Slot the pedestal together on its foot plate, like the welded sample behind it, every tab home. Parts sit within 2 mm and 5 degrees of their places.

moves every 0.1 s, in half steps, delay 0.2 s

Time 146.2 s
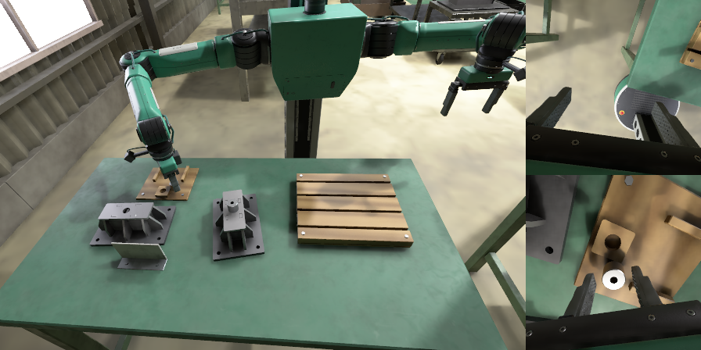C543 R415657413499600500452500588047e381589499 L641609426500600500400500498110e701578493

R501498502499500498460
R501498502499500498460
R501498502500500500472
hold
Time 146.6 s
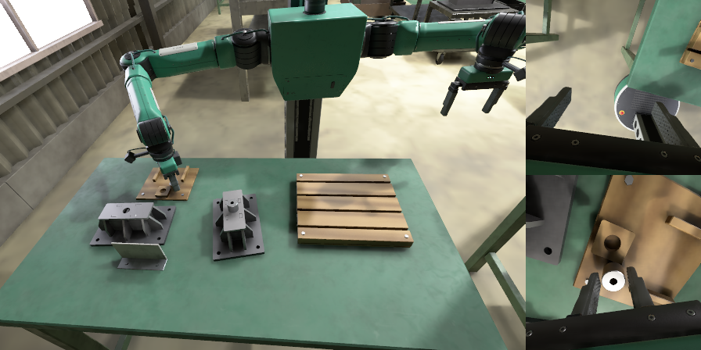C543 R415658413500600500452500588029e381589499 L641609426500600500400500498110e701578493

hold
hold
R501476502
R500450500
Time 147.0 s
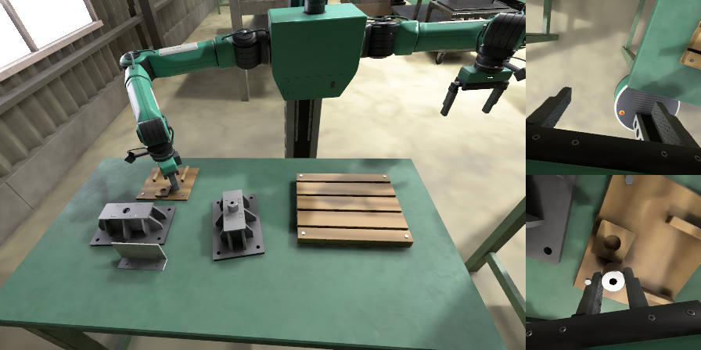C543 R415658413500600500452500588029e381589499 L641609426500600500400500498110e701578493

R496424497
R492408488e499486489
R481408471e504488473
R471418452e508494458
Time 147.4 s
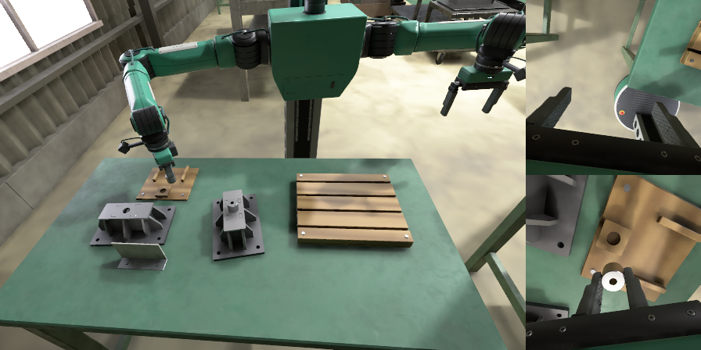C543 R415646413500600500452500588029e381588500 L641609426500600500400500498110e701578493

R458442434
R449464422
R446482415
R444496416
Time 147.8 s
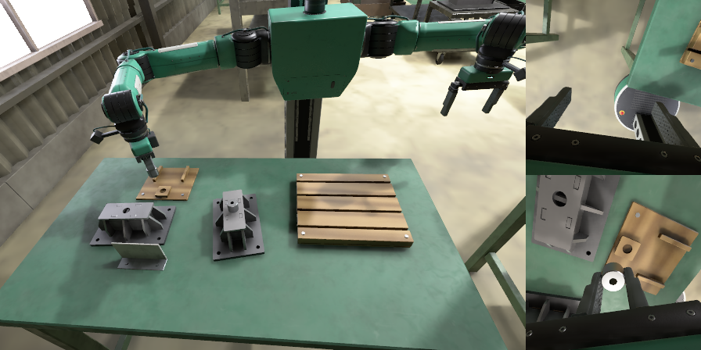C543 R407630401501600500452500588029e383586492 L641609426500600500400500498110e701578493

R449504422
R455510433499500503500
R469522453
R482532473
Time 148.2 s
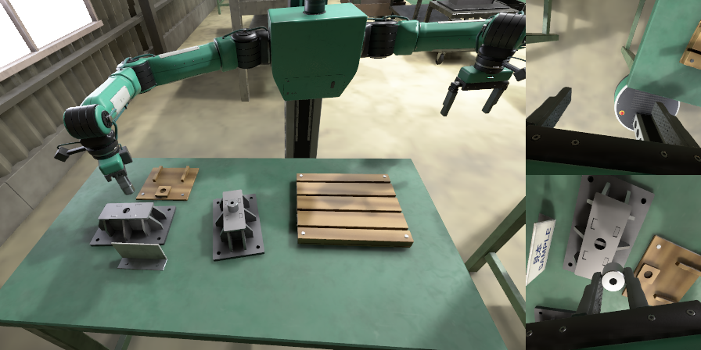C543 R396630383501600500452500588029e388587477 L641609426500600500400500498110e701578493

R491534491
R497526499
R501512502
hold
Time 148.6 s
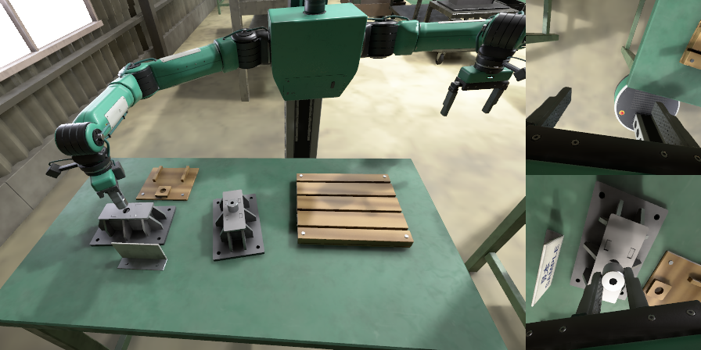C543 R392637377500600500452500588029e391589470 L641609426500600500400500498110e701578493

hold
hold
R501498502
R501502502
R502506504
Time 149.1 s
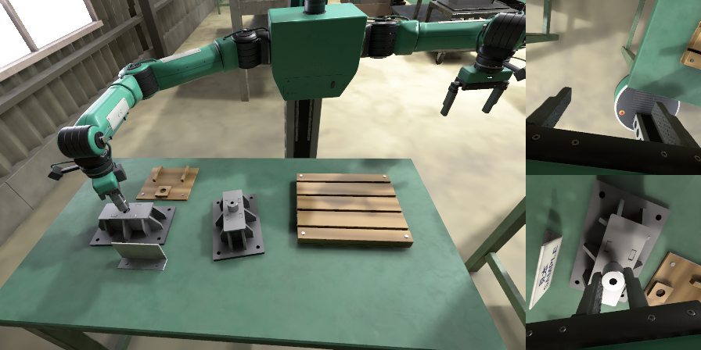C543 R392638377500600500452500588029e391589470 L641609426500600500400500498110e701578493

R502506504499500498500
R501506502
R499506503
R501506502
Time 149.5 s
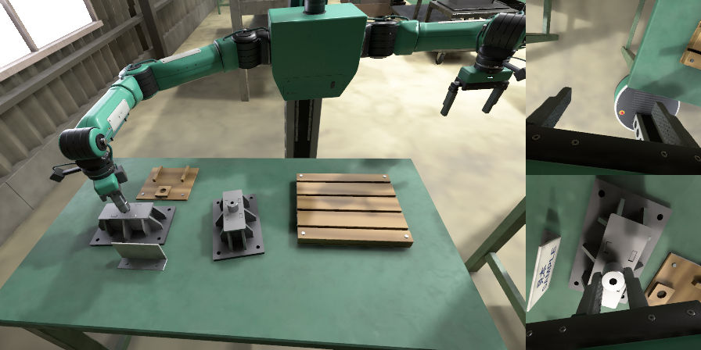C543 R392640377501600500452501588029e391590471 L641609426500600500400500498110e701578493

R501504502
R501504502
R502506504
R502506504
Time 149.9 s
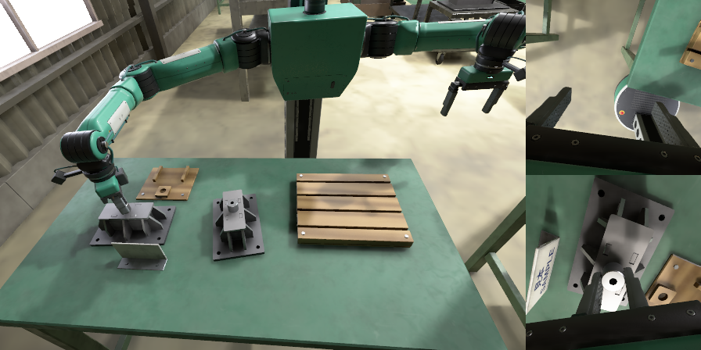C543 R392642377501600500452501588029e391591471 L641609426500600500400500498110e701578493

hold
R501506502502500499500
hold
hold
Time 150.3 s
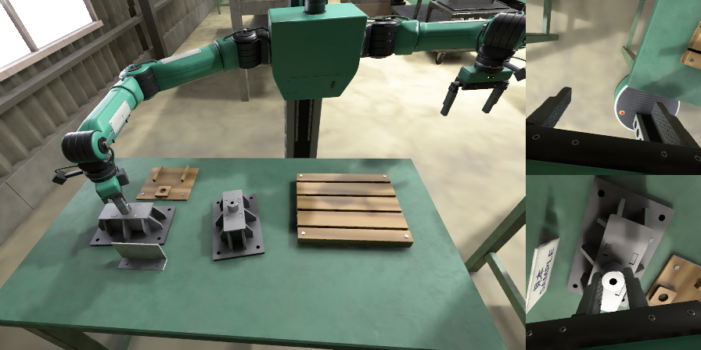C543 R392642377500600500452501588029e391591471 L641609426500600500400500498110e701578493

R501504502502500499515
R501502502
R501496502
hold
R500492504
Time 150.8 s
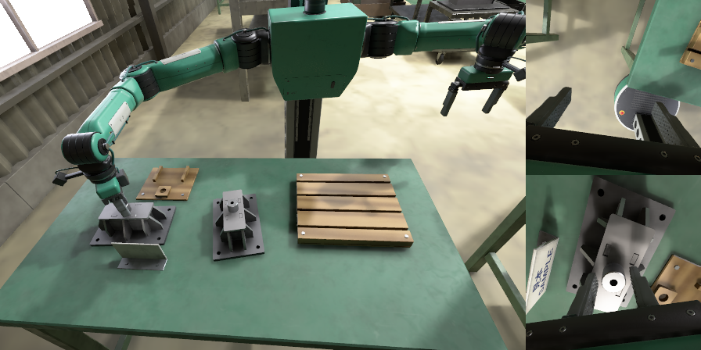C543 R392643377501600500452500588044e391591470 L641609426500600500400500498110e701578493

hold
hold
hold
R501478502498500501505
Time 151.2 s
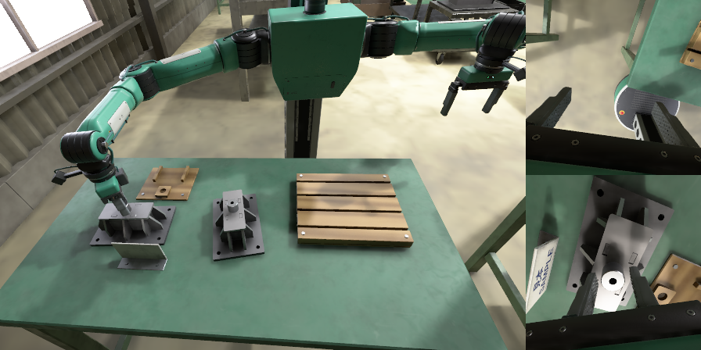C543 R392642377501600500452500588044e391591471 L641609426500600500400500498110e701578493

R501454502498500501513e501480493
R503434505500500500500
R505424509500500500506
R507424514
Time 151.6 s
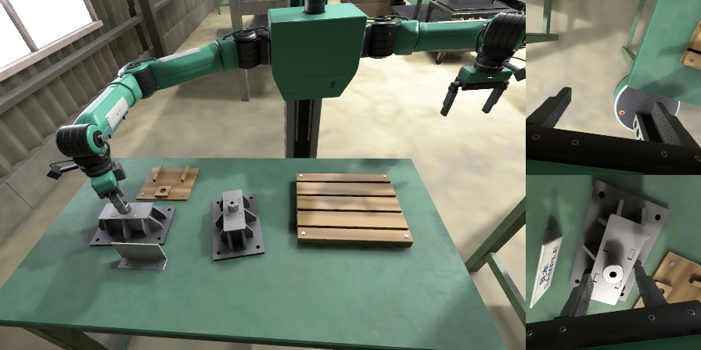C543 R392635377501600500452500588057e391589471 L641609426500600500400500498110e701578493

R510430520500500500505
R514442522
R512452523
R509464518
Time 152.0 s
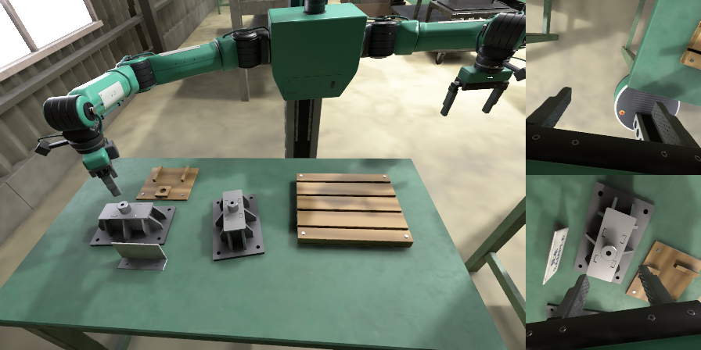C543 R394619381501600500452501588068e390583472 L641609426500600500400500498110e701578493

R506474512
R505486509
R502494504500500500503
R501498502
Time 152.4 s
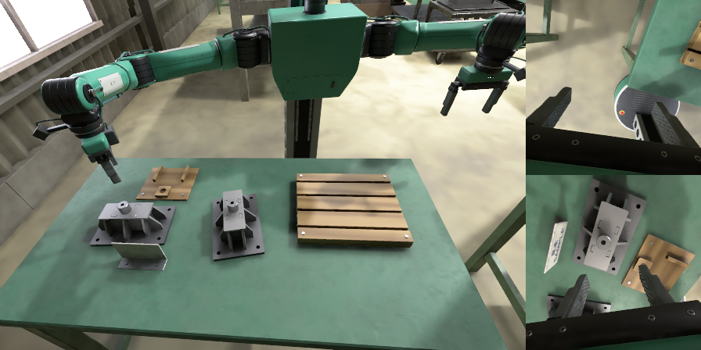C543 R395613384500600500452500588068e389582474 L641609426500600500400500498110e701578493

hold
hold
hold
hold
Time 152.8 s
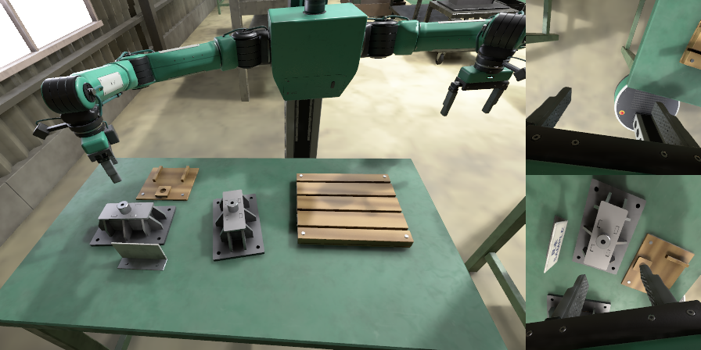C543 R395613384500600500452500588071e389582474 L641609426500600500400500498110e701578493

hold
hold
hold
hold
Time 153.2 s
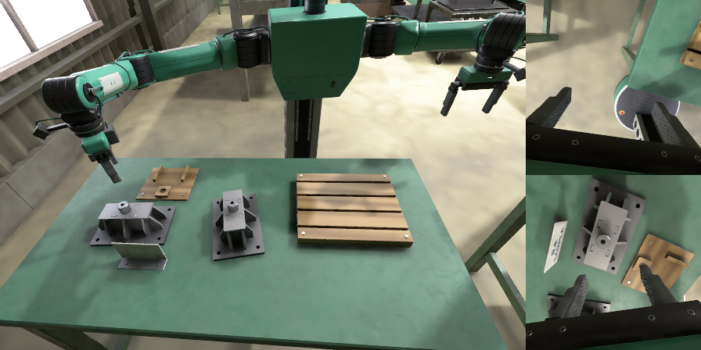C543 R395613384500600500452500588071e389582474 L641609426500600500400500498110e701578493

done
